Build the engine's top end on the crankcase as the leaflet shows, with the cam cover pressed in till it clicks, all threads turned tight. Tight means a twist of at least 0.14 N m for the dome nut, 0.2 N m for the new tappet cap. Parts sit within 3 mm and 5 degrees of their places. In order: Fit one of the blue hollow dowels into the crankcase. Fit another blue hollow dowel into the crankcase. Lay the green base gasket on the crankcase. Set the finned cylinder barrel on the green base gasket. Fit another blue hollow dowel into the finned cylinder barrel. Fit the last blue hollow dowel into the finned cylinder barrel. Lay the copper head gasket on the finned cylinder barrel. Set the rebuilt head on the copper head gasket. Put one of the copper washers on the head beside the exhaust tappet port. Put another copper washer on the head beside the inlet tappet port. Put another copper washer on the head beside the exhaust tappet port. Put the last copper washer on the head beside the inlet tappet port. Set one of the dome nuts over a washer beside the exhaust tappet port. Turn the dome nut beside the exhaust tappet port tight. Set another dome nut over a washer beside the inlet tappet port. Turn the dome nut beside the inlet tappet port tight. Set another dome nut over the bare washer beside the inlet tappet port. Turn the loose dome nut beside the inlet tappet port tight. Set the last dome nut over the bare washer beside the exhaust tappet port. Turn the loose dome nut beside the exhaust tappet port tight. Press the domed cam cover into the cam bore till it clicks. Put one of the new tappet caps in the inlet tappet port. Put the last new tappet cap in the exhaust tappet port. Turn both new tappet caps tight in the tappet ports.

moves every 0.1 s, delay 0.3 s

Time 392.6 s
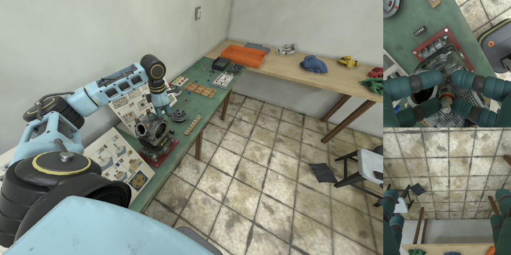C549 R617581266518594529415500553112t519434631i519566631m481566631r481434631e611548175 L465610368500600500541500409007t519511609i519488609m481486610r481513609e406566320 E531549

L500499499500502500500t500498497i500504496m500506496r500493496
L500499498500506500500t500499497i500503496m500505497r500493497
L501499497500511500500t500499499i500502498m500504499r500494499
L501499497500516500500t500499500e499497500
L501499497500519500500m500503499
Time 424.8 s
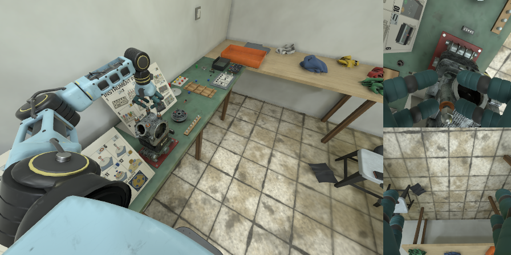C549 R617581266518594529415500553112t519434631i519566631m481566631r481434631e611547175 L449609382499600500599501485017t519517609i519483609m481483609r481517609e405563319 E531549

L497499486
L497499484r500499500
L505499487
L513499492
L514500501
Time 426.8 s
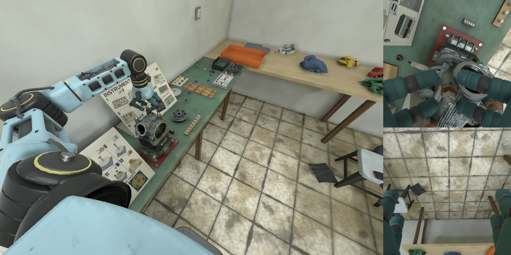C549 R617581266518594529415500553112t519434631i519566631m481566631r481434631e611548176 L448609377500600501599500485017t519517609i519483609m481483609r481517609e401561316 E531549

L495500510m500503499r500501500
L485500505
L485499497
L491499489
L495499485
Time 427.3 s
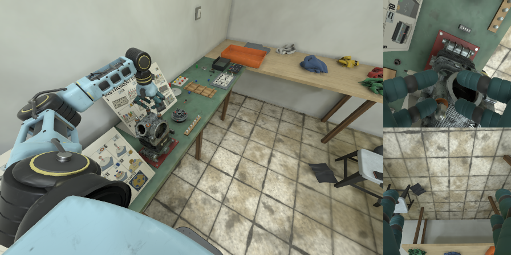C549 R617581266518594529415500553112t519434631i519566631m481566631r481434631e611547175 L450609381501600500599499485017t519517609i519483609m481482609r481516609e406564319 E531549

L497500485m500499500r500499500
L505499487r500497499
L514499492
L514500501
L508500509r500499500
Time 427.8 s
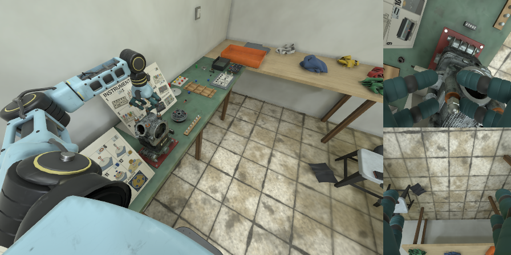C549 R617581266518594529415500553112t519434631i519566631m481566631r481434631e610548175 L446609378500600500599500485017t519517609i519483609m481483609r481520610e401561316 E531549

L504500513m500501500
L503500513
L495500509r500501500
L485499505m500503499
L485499497
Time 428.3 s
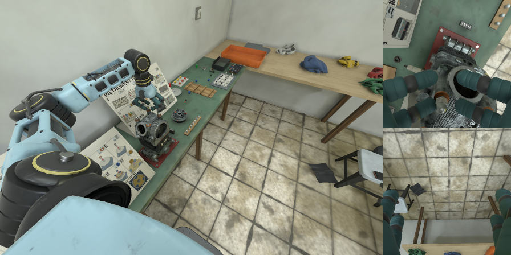C549 R617581266518594529415500553112t519434631i519566631m481566631r481434631e611547176 L450609379500600500599500485017t519517609i519483609m481480610r481517609e404563319 E531549

L491499490
L496499486m500499500
L497500484m500499500
L505499487r500497499
L514499492
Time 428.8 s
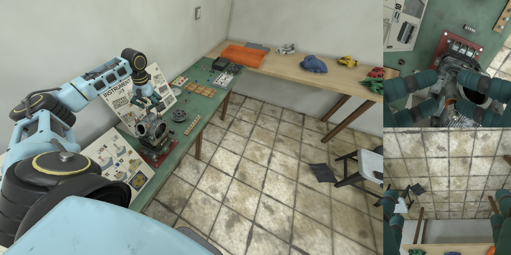C549 R617581266518594529415500553112t519434631i519566631m481566631r481434631e611548175 L447609381500600500599500485017t519517609i519483609m481483609r481518609e403562318 E531549

L514499501
L508500509r500499500
L504501512m500501500
L503500513r500501500
L494500509m500503499
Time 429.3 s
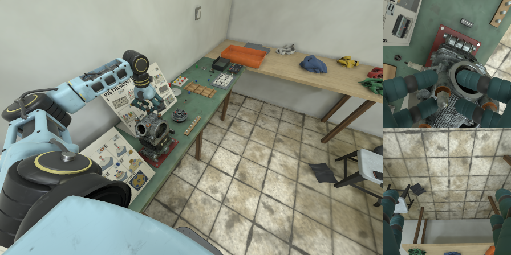C549 R617581266518594529415500553112t519434631i519566631m481566631r481434631e611547176 L450609377500600500599500485017t519517609i519483609m481482609r481517609e402562317 E531549

L485499505m500504498
L485499497m500502499
L491499490
L495500485m500499500
L497500484
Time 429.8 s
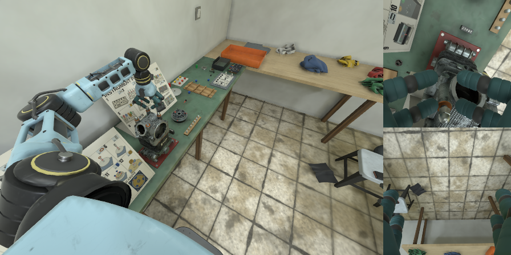C549 R617581266518594529415500553112t519434631i519566631m481566631r481434631e610547175 L448610382500600500599500485017t519517609i519483609m481483609r481517609e405564319 E531549

L505499487r500497499
L514499492r500496499
L514500501
L508500509r500499500
L504500513
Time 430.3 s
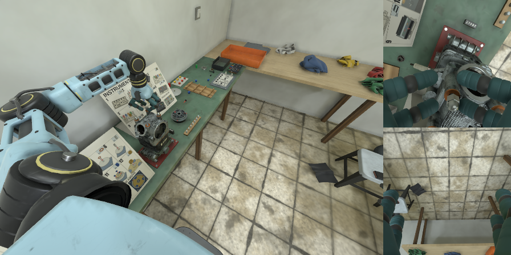C549 R617581266518594529415500553112t519434631i519566631m481566631r481434631e610548175 L446609377500600501599500486017t519517609i519483609m481483609r481519609e400560316 E531549

L503500513r500501500
L495500509m500503499
L485499504m500504499
L485499497m500502500
L491499490
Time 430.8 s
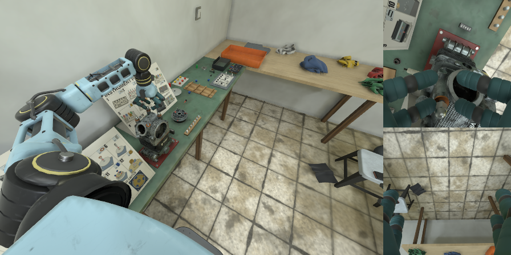C549 R617581266518594529415500553112t519434631i519566631m481566631r481434631e611547175 L451610380501600500599499485017t519517609i519483609m481481610r481516609e405565319 E531549

L495500486m500499500
L496500485
L500499488r500498499
L505499492r500496499
L506499496
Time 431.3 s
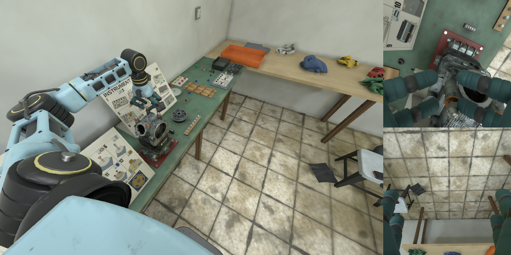C549 R617581266518594529415500553112t519434631i519566631m481566631r481434631e611548175 L447610379500600500599500485017t519517609i519483609m481484609r481519610e402562317 E531549

L504500499r500499500
hold
hold
hold
L505499497
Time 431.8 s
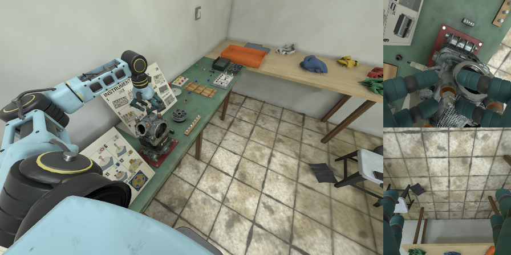C549 R617581266518594529415500553112t519434631i519566631m481566631r481434631e611547175 L448610377500600500599500485017t519517609i519483609m481483609r481516609e401561316 E531549

L509498498
L508498503
L504499509e510505508
L502500513500500500500m500501500
L503500514
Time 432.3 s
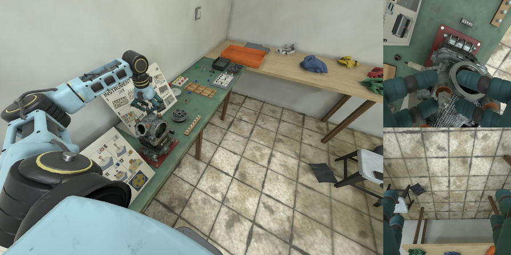C549 R617581266518594529415500553112t519434631i519566631m481566631r481434631e611547175 L449609376500600500599500485017t519517609i519483609m481483609r481517609e402562317 E531549

L495500510m500504499
L486499505
L485499496m500502499
L491499489
L495499486m500499500
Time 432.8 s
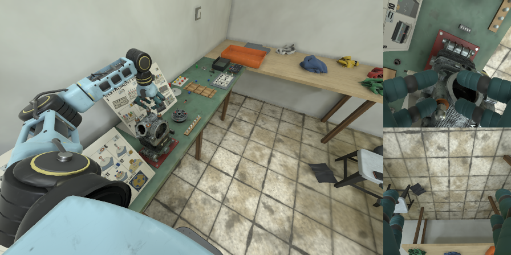C549 R617581266518594529415500553112t519434631i519566631m481566631r481434631e611548175 L450610381500600499599500485017t519517609i519483609m481482609r481517609e405564319 E531549

L497500485
L505500487r500498499
L514500492
L514500501
L508500509
